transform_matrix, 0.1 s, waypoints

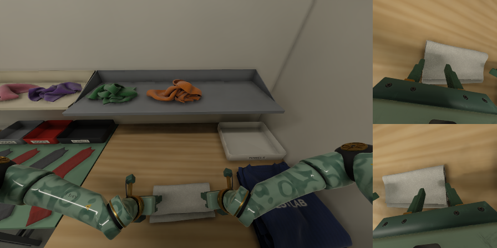R 340 -98 75, 44 27 -86, 18 -96 -21, 50. L 324 137 77, 47 -21 -85, -5 -98 22, 50. Base. Head 0 40. Camera 133 0 637, 77 0 -64, 0 -100 0
right matrix: 0.880 0.182 0.438 0.340 0.063 -0.960 0.272 -0.098 0.470 -0.212 -0.857 0.075; gripper: 0.050
left matrix: 0.879 -0.050 0.475 0.324 0.060 -0.975 -0.214 0.137 0.473 0.217 -0.854 0.077; gripper: 0.050
base: 0.000 0.000 0.000
head: -0.001 0.699

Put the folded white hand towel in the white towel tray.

right matrix: 0.879 0.178 0.442 0.340 0.060 -0.962 0.267 -0.098 0.473 -0.208 -0.856 0.047
left matrix: 0.882 -0.042 0.469 0.324 0.064 -0.976 -0.206 0.137 0.467 0.212 -0.859 0.049
head: -0.004 0.700
